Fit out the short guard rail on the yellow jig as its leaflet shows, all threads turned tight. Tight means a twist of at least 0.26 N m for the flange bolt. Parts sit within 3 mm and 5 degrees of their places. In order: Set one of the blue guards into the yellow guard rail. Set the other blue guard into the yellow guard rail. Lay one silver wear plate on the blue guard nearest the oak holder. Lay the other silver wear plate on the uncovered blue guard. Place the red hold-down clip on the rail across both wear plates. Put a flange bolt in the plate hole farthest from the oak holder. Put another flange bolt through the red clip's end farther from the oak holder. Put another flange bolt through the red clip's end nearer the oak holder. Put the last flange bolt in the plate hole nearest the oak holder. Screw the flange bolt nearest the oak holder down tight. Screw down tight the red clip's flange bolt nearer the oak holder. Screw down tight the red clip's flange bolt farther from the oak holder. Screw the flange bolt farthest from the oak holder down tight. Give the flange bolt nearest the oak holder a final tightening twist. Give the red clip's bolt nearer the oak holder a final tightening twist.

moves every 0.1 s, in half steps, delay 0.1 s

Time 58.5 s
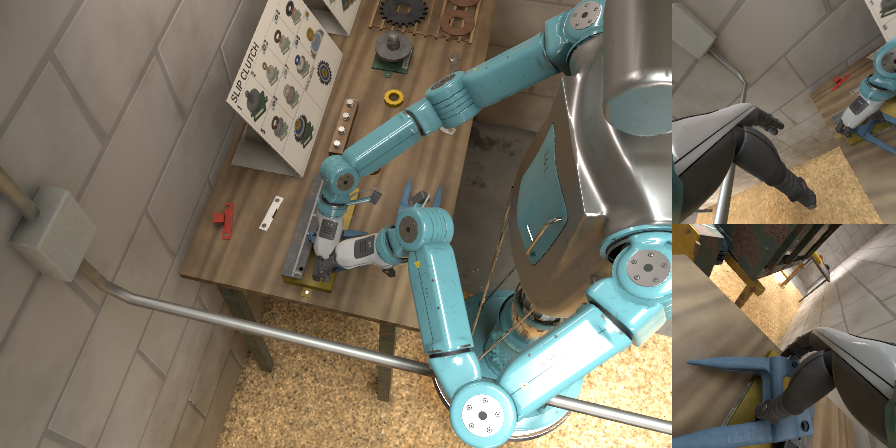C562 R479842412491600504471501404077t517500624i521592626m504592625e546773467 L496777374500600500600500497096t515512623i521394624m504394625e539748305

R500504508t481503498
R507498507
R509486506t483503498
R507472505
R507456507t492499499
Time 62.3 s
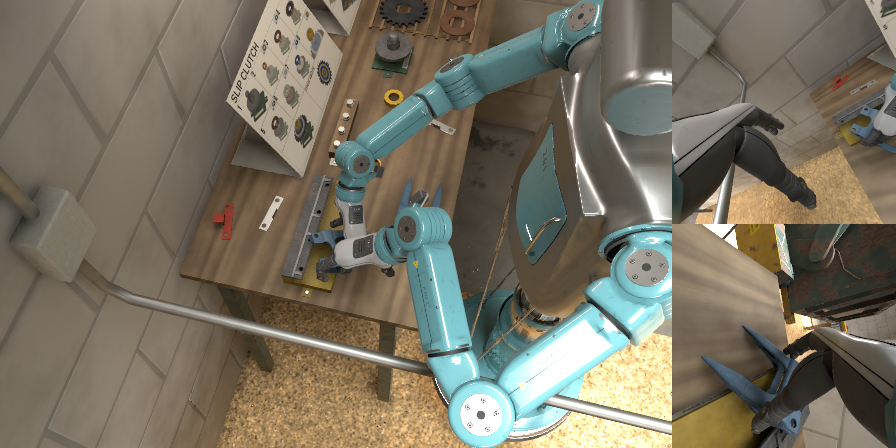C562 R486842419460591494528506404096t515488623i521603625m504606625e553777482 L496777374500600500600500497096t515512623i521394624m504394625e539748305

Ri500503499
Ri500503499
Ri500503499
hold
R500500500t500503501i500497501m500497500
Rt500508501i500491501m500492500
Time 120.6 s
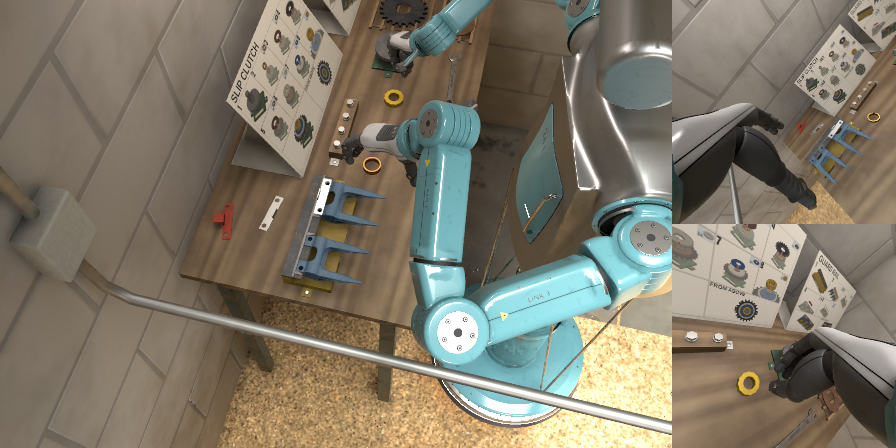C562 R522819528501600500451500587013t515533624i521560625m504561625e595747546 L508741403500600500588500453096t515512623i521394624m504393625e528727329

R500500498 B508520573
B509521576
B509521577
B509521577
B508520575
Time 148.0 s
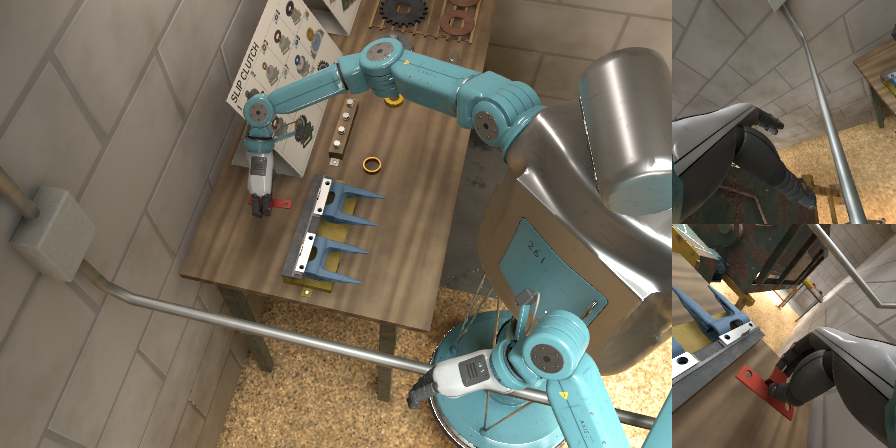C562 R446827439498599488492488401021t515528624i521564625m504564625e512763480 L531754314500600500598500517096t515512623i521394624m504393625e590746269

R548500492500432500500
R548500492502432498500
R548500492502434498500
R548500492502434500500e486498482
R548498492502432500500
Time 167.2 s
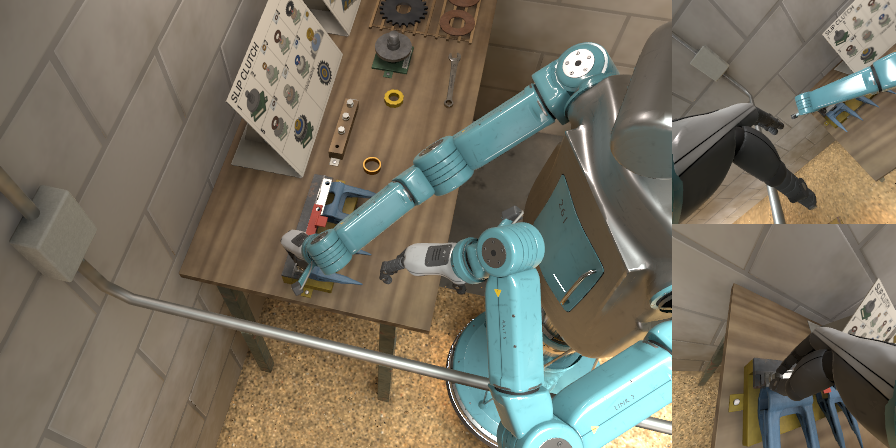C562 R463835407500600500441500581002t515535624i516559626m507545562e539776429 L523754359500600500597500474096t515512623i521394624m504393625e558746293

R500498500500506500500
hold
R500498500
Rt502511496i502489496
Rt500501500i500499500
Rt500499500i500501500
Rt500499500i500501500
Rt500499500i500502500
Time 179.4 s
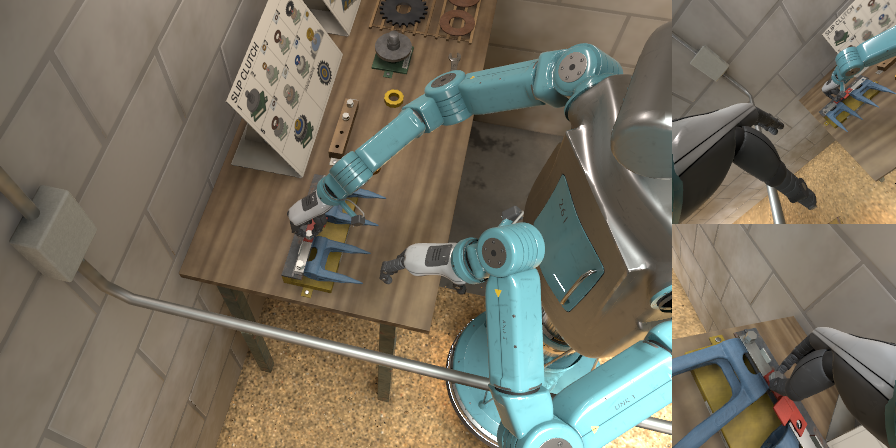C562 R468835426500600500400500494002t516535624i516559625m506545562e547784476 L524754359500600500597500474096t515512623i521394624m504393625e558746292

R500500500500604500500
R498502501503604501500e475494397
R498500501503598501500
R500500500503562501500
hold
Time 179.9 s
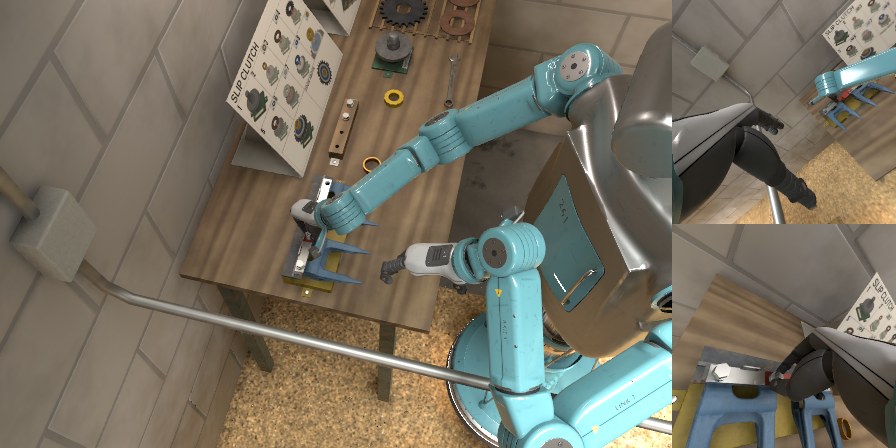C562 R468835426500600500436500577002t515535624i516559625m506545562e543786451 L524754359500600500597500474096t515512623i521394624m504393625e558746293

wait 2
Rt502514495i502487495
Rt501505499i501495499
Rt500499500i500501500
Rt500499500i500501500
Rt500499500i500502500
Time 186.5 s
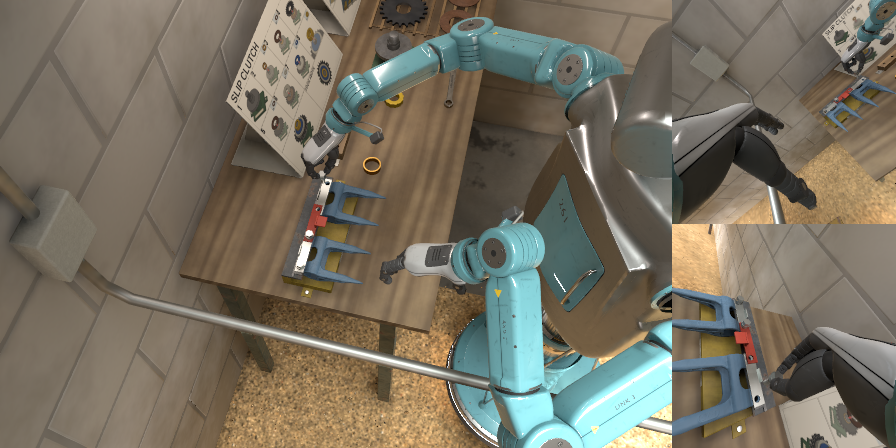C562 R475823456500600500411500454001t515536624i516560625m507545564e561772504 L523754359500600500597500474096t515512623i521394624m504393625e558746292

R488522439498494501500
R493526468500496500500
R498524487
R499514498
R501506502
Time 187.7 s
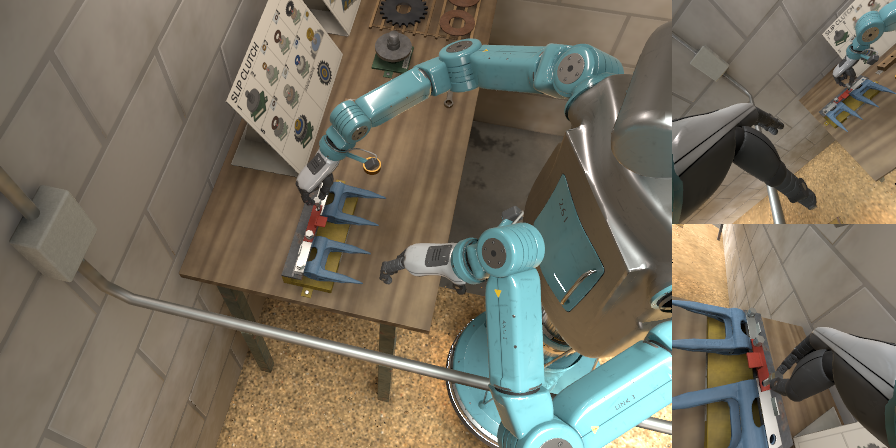C562 R473829444500600500413500450001t515536624i516560625m507545564e555778494 L523754359500600500597500474096t515512623i521394624m504393625e558746292

R500508500
R502506499
R504502498
R504500498
R502502499
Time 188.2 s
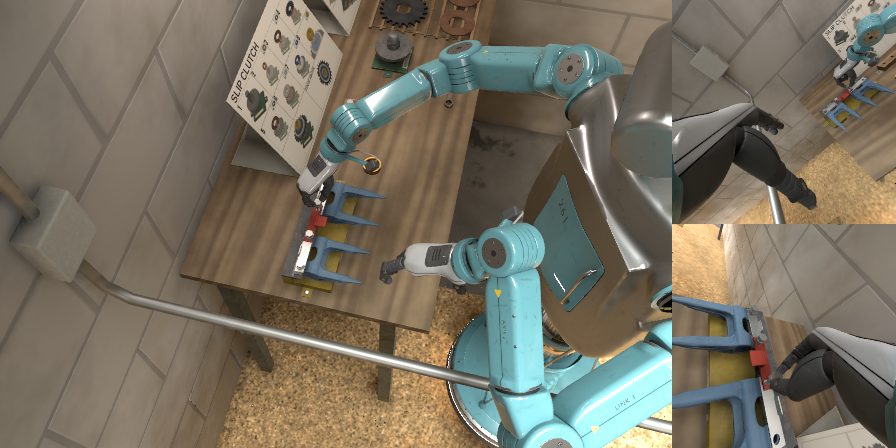C562 R473831444500600500413500450001t515536624i516560625m507545564e555778494 L523754359500600500597500474096t515512623i521394624m504393625e558746292

R500504500
R500506500
R498504501
R497504499
R499504498
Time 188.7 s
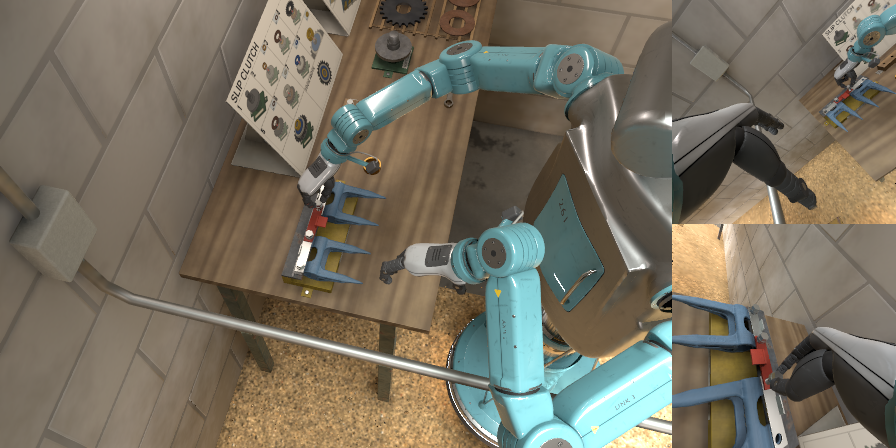C562 R473832444500600500413500450001t515536624i516560625m507545564e556779494 L523754359500600500597500474096t515512623i521394624m504393625e558746292

R500506500
hold
R498504501
R498508501
R500510500
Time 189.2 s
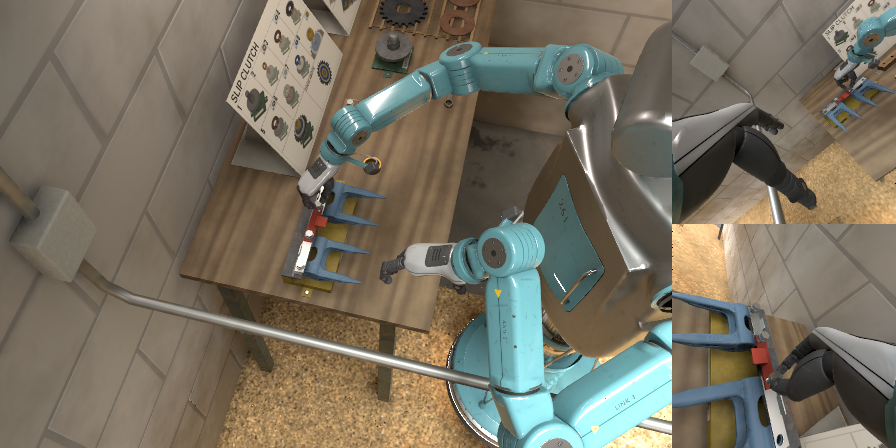C562 R473833444500600500413500450001t515536624i516560625m507545564e556779493 L524754359500600500597500474096t515512623i521394624m504393625e558746292

R500510500
R500508500
R500508500
R500510500500514500500e507516492
R500500500500500500500e500500500
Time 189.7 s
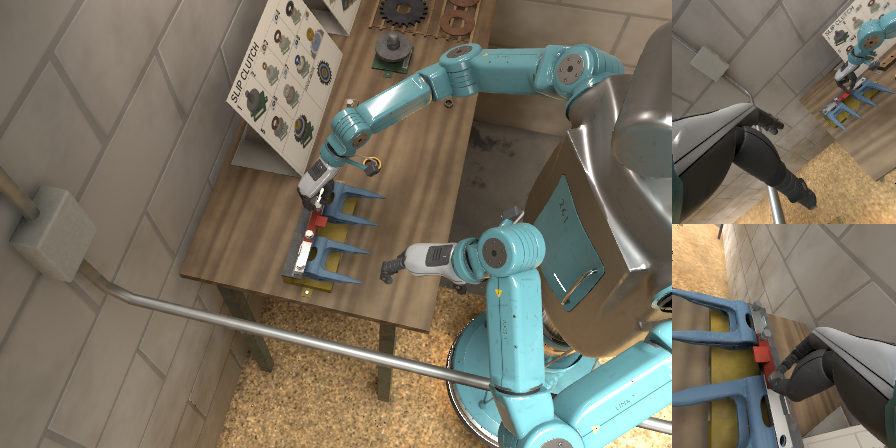C562 R473835444500600499413499450002t515535624i516559625m507545564e556780493 L524754359500600500597500474096t515512623i521394624m504393625e558746292

hold
hold
hold
hold
hold
R500502500502542499500e514532482
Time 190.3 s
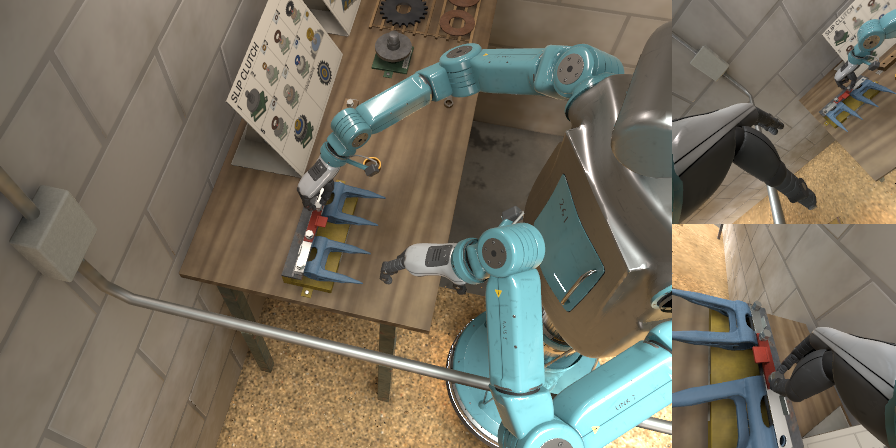C562 R473835444500600500413499450002t515535624i516559625m507545564e556780493 L524754359500600500597500474096t515512623i521394624m504393625e558746292

R500502500501584497500
R500502500500602500500
R500502500500604500500
R499502503500606500500
R498502501501598502500
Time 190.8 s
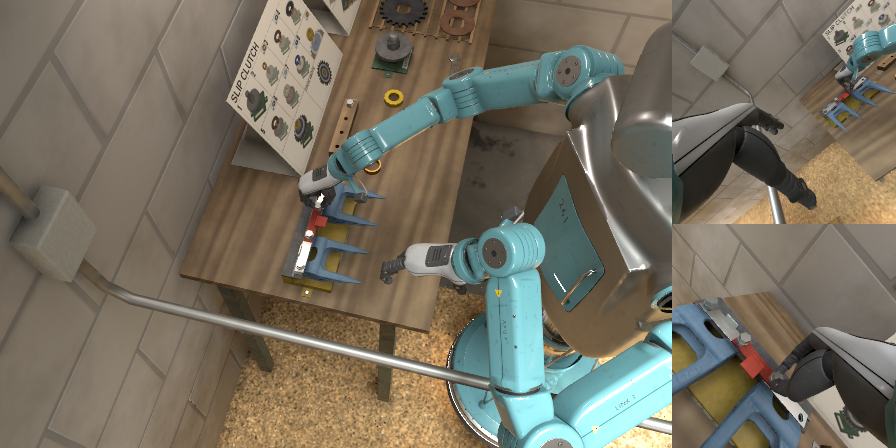C562 R473835444500600499401501515002t514535624i516559625m507545564e557790483 L524754359500600500597500474096t515512623i521394624m504393625e558746292

R500500500503562501500
R498500501502524499500t504519494m500500499
R499502503
hold
Rt503515495i502488496
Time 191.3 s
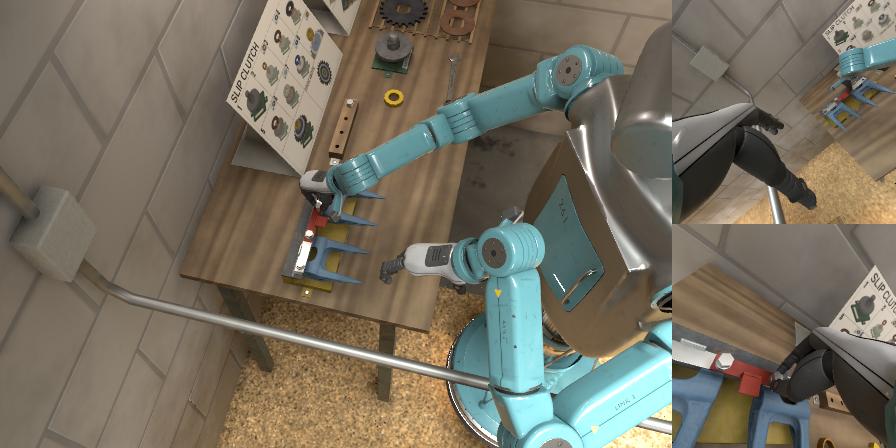C562 R473835444500600499419500559002t514534624i516558625m507545563e554793471 L524754359500600500597500474096t515512623i521394624m504393625e558746293

Rt501505499i501496499
Rt500499500i500501500
Rt500499500i500501500
Rt500498500i500502500
Rt500498500i500502500
Rt500497500i500504500
Rt500497499i500502500
Rm500500502
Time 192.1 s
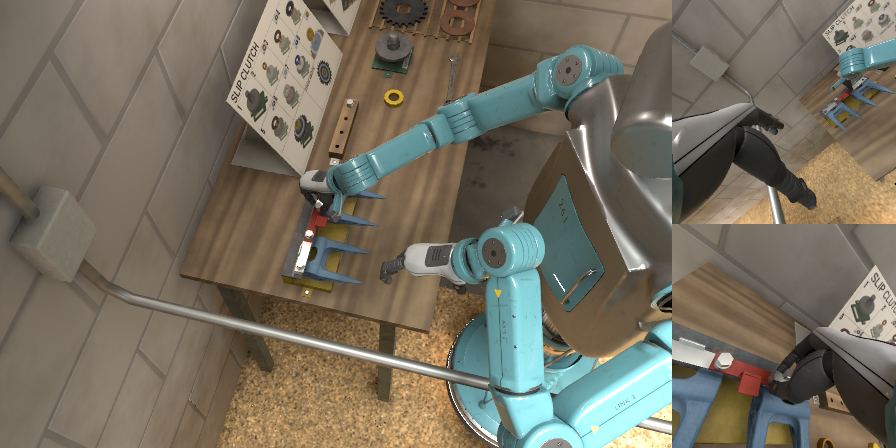C562 R473835444500600500419500559008t514530625i516562625m507545563e554793471 L524754359500600500597500474096t515512623i521394624m504393625e558746292

Ri499501500m500499506
R500496500t501499500i499502500m500498507
R500484500m499500505
R500472504500498500500m499500502
R506470526500492500500m500500502
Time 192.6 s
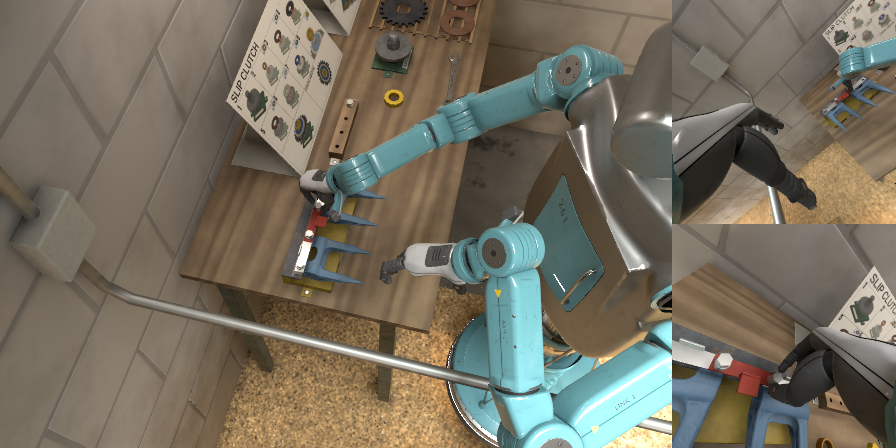C562 R473833444500600500419500559011t515528624i515565625m507543569e554793471 L523754359500600500597500474096t515512623i521394624m504393625e558746292

R512474552500484500500m500500502
R518488578500476500500m500501503
R520496597500472500500m500500502
R524500604500468500500m500500502e554464603
R524500606500466500500m500500502
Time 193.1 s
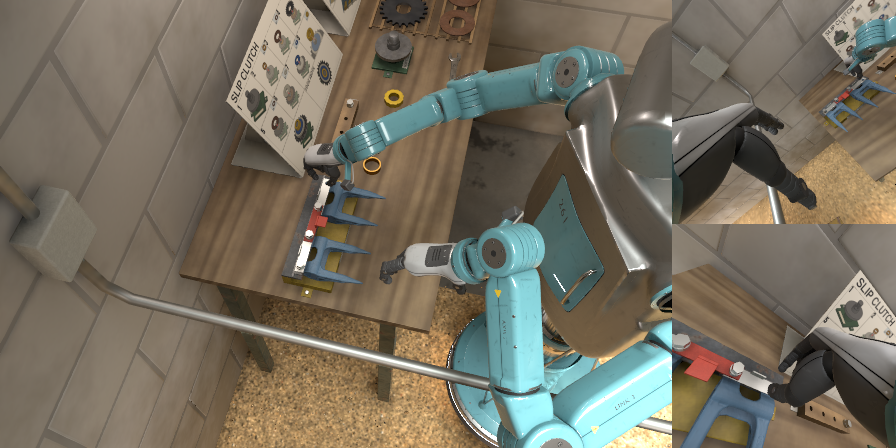C562 R477828460500600500410500545012t515528624i515566625m506543572e561790487 L523754359500600500597500474096t515512623i521394624m504393625e558746292

R523500607500468500500
R523500607500468500500
R523500607499468498500
R524500606499466498500
R524500606500466500500
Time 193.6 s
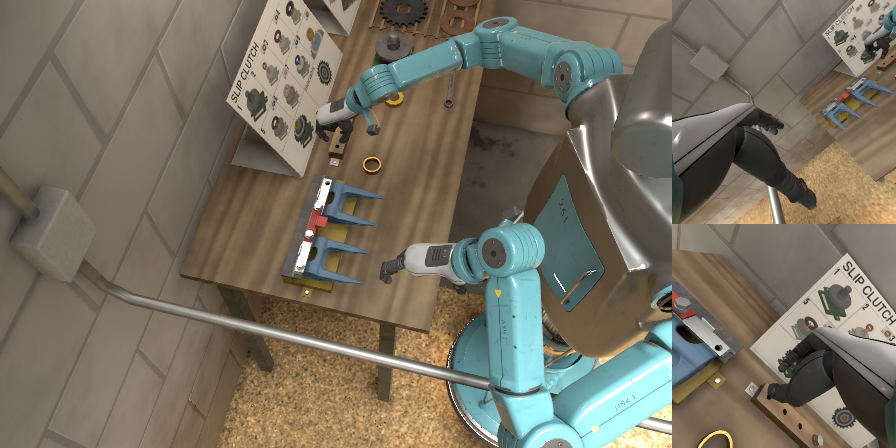C562 R484829489500600500401500515012t515528624i515566625m507543574e576775510 L524754359500600500597500474096t515512623i521394624m504393625e558746292

R524500604500468500500
R522502605500468500500
R521506603500470500500
R518524587500474500500
R515548564500478500500
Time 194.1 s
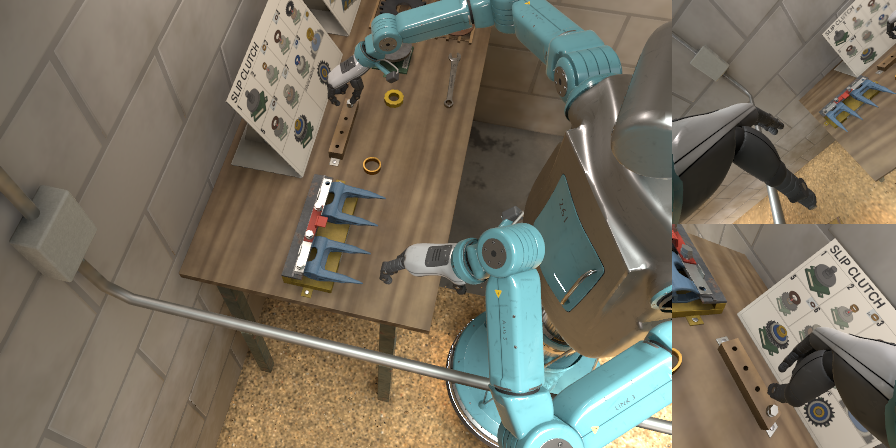C562 R490829518500600501401500485012t515528624i515566625m507543574e582760519 L524754359500600500597500474096t515512623i521394624m504393625e558746292

R508558536500486500500
R502556514500494500500
R502542504
R502526499
R500512500
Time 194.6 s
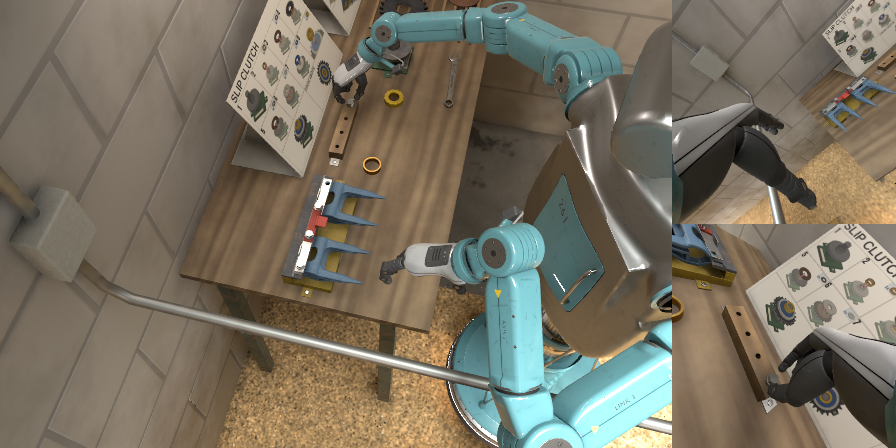C562 R492842527500600499403500474012t515528624i515566625m507543574e578771513 L523754359500600500597500474096t515512623i521394624m504393625e558746292

hold
hold
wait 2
Rt500504500i500496500
hold
hold
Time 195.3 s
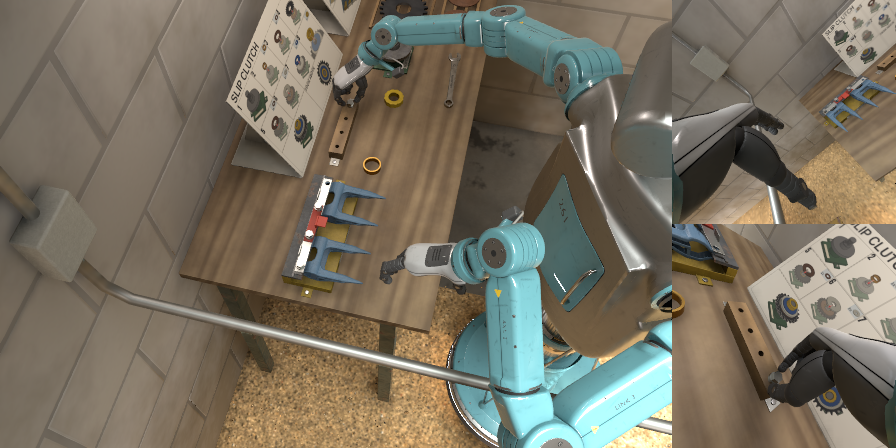C562 R492843527500600500403500474011t515528624i515565625m507543574e578772513 L524754359500600500597500474096t515512623i521394624m504393625e558746292

Rt500503500i500496500
hold
Rt500503500i500496500
Rt500499500i500499500
Rt501507498i501493498m500500499
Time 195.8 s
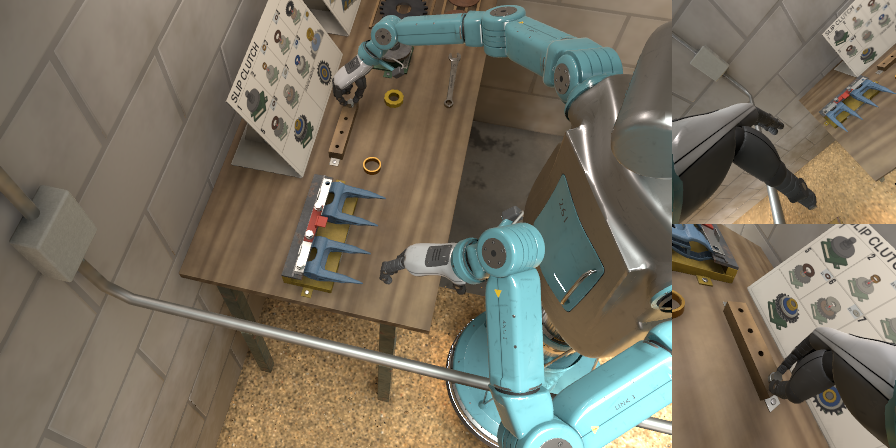C562 R492843527500600500403500474004t515532624i516560625m507543574e578772513 L523754359500600500597500474096t515512623i521394624m504393625e558746292

Rt501514496i502486495m500500497
Rt502519494i503482493
R500492500i503483493m500500497
R500478500t502518494i503482493m500500497
R500458500m500500497
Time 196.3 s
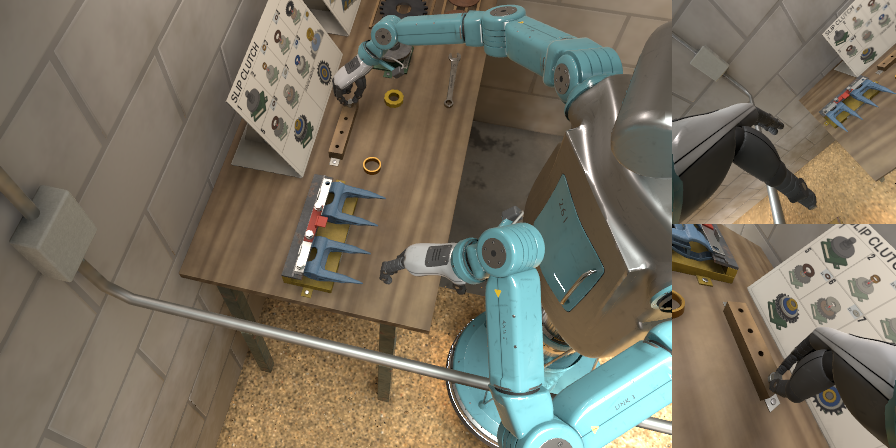C562 R492843527500600500403500474002t515534624i516558625m507544571e578772513 L523754359500600500597500474096t515512623i521394624m504393625e558746292

R500440500m500500497
R499430489500498500500m500500497
R494426470500496500500
R488440443500492500500m500500497
R482468417500490500500
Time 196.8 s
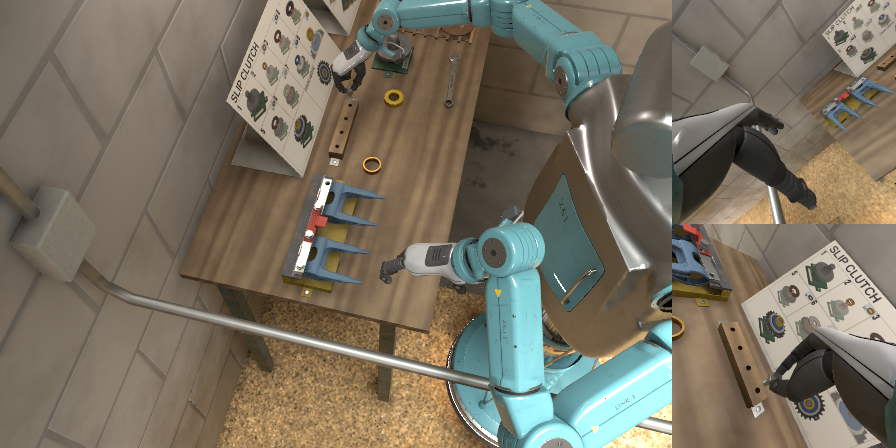C562 R492827524500600500404500473002t515534624i516558625m507544567e582761519 L524754359500600500597500474096t515512623i521394624m504393625e558746292

R479490401498488501500m500500497
R477496393498488501500
R477500393500488500500
R477500393500486500500m500501499
R477500393498486501500
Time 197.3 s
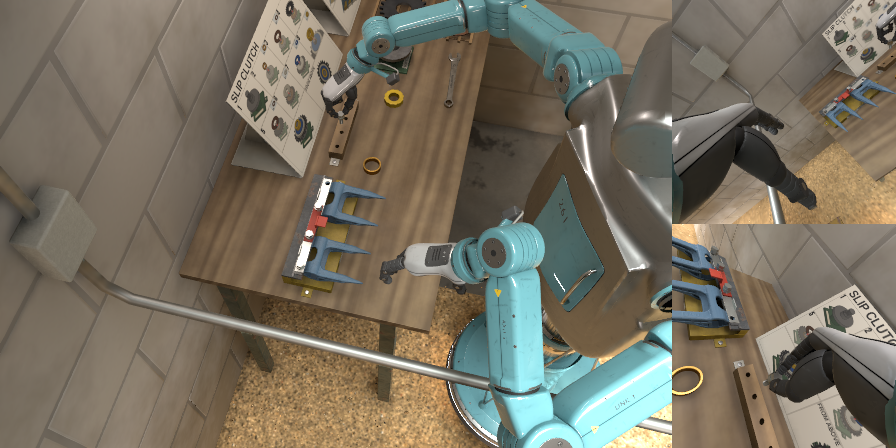C562 R486823499500600501407500463002t515534624i516558625m507544563e578763517 L524754359500600500597500474096t515512623i521394624m504393625e558746292

R478500395498488501500
R479500397500488500500
R480500403500488500500
R484510421500490500500
R489526445500494500500
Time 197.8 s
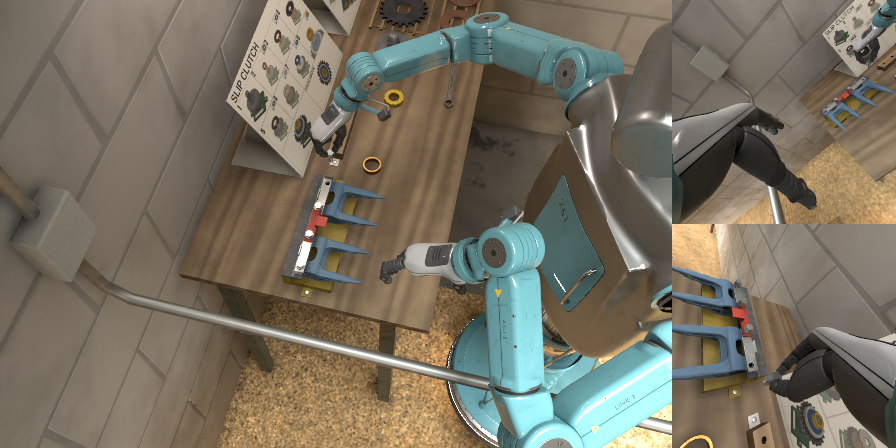C562 R480823471500600500412500453003t515534624i516558625m507545563e568773507 L523754359500600500597500474096t515512623i521394624m504393625e558746292

R495532471498496501500
R497526490
R499516498
R500508500
hold
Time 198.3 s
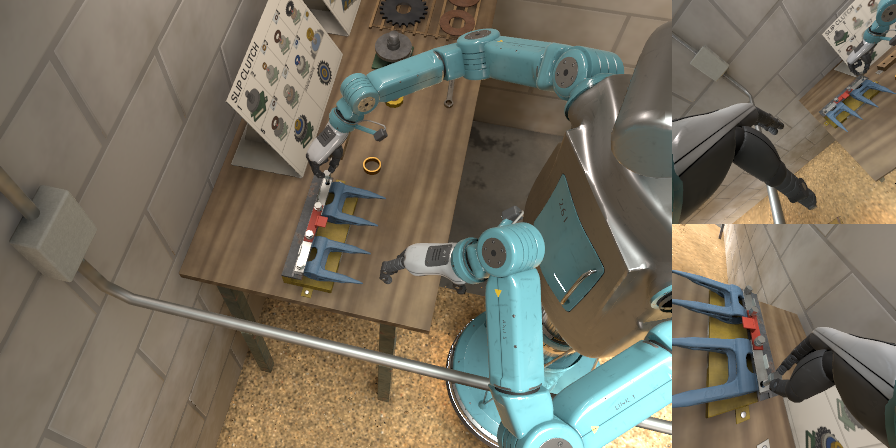C562 R478829463500600500414500449002t515534624i516558625m507545563e565778502 L524754359500600500597500474096t515512623i521394624m504393625e558746292

hold
hold
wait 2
R498504501
R498506501
R499508498
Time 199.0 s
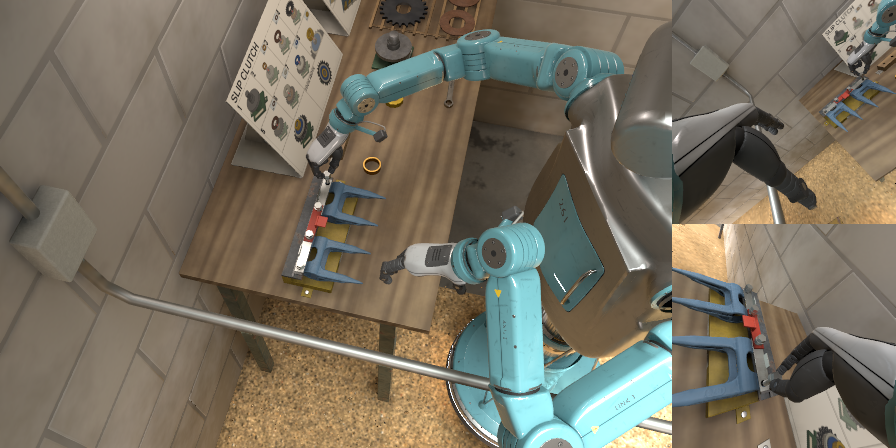C562 R478830463500600500414500450002t515534624i516558625m507545563e565778502 L524754359500600500597500474096t515512623i521394624m504393625e558746292

R500510500
R500512500
R500512500
R502512499
R500500500
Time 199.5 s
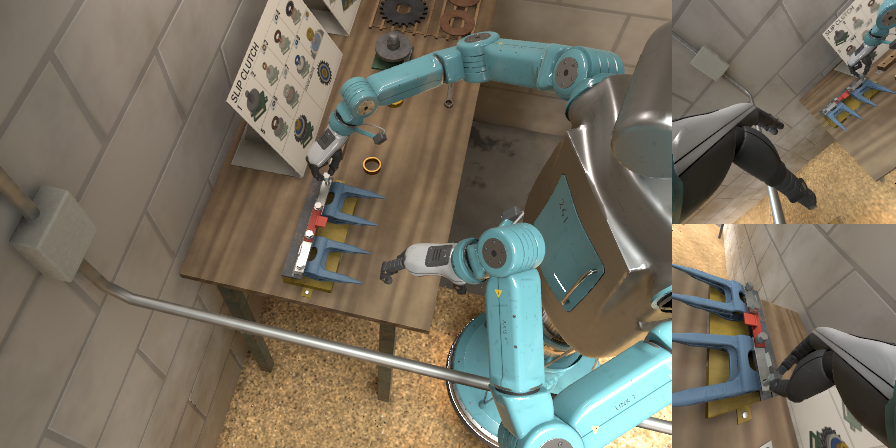C562 R478832463499600500414499449002t515534624i516558625m507545563e565779501 L524754359500600500597500474096t515512623i521394624m504393625e558746292

hold
hold
hold
hold
hold
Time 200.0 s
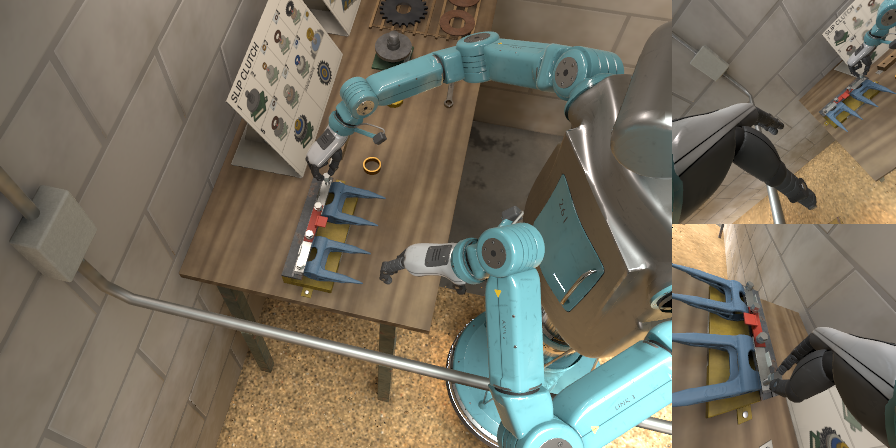C562 R478832463500600500414500449002t515534624i516558625m507545563e565779501 L524754359500600500597500474096t515512623i521394624m504393625e558746292

R502500499502542499500e515530486
R502500499502586499500
R500500500500604500500
R498498501501604502500
R498498501501604502500
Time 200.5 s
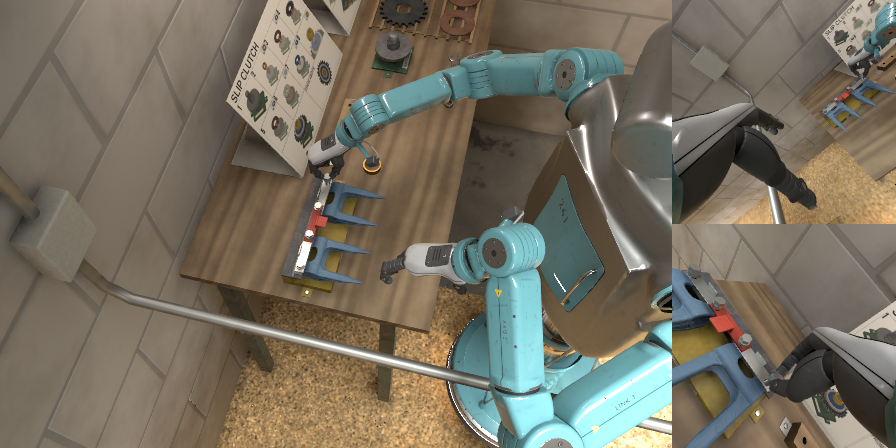C562 R478832463501600500400501506002t515534624i516558625m507545563e567787496 L524754359500600500597500474096t515512623i521394624m504393625e558746292

R498498501501604502500
R498498501501606502500t503519493
R500498500501598502500
R499498498502562499500
hold
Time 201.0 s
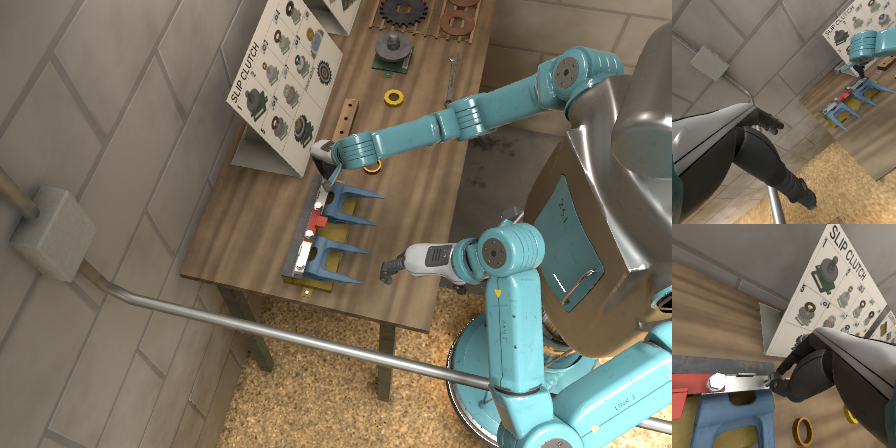C562 R478832463500600499443500582002t515534624i516558625m507545563e560796474 L523754358500600500597500474096t515512623i521394624m504393625e558746293

hold
R501498502
hold
R500490500501494502500
R500482500500486500500
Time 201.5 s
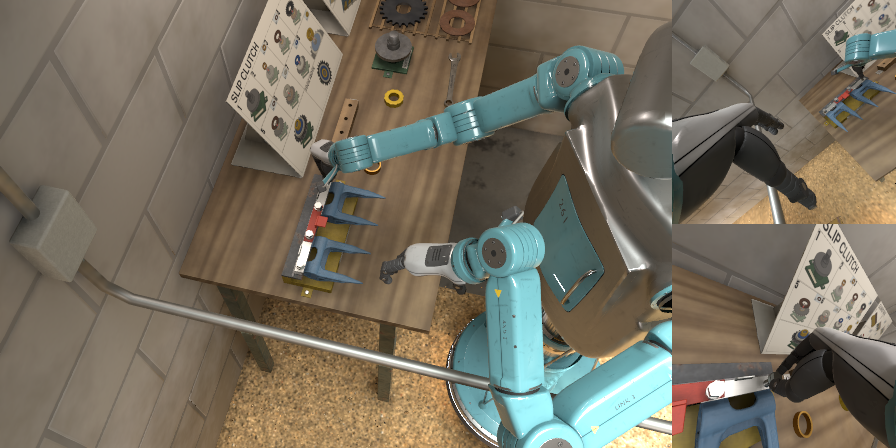C562 R478832463500600500446500584002t516534624i516558625m507545563e558796471 L523754359500600500597500474096t515512623i521394624m504393625e558746292

R500486500500466500500
R499496498500446500500
R500500500500426500500
R498500501500414500500e534476579
R500500500500408500500
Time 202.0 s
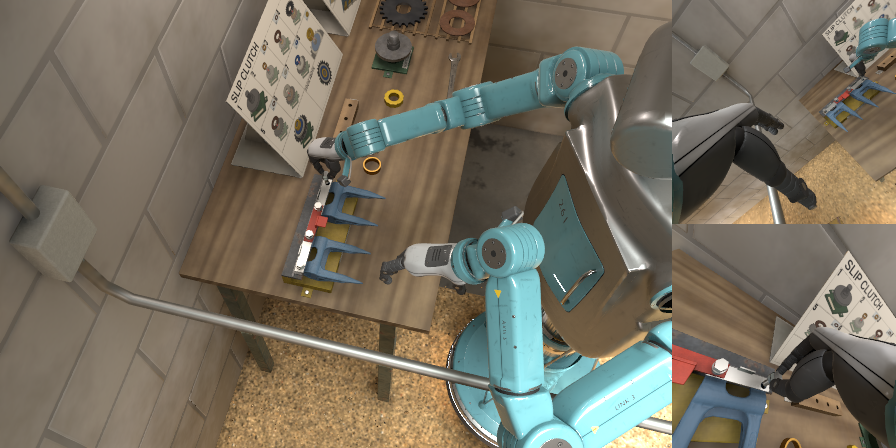C562 R478829463500600501414500550002t516534624i516558625m507545563e563795481 L523754359500600500597500474096t515512623i521394624m504393625e558746292

R500500500497408499500
R500498500497412499500
R498498501498418501500
R497498499498430501500
R497498499498446501500
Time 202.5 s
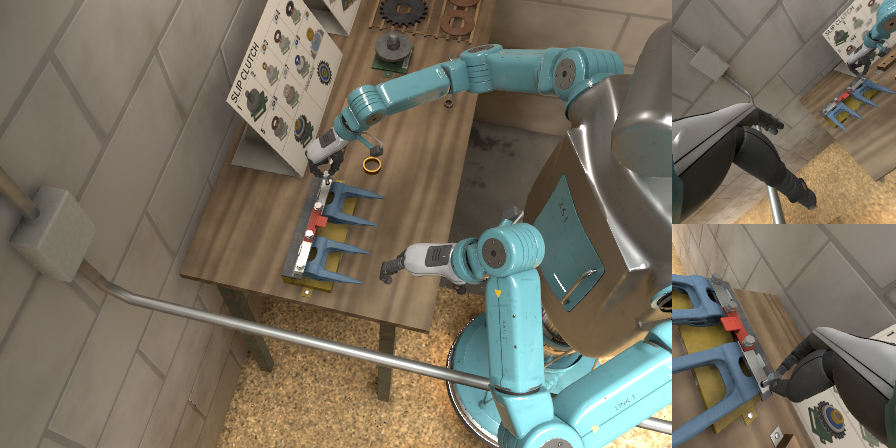C562 R478830463500600501404500473002t516534624i516558625m507545563e567785498 L523754359500600500597500474096t515512623i521394624m504393625e558746292

R498500501500464500500
R498500501500478500500
R500500500
R500500500500496500500
hold
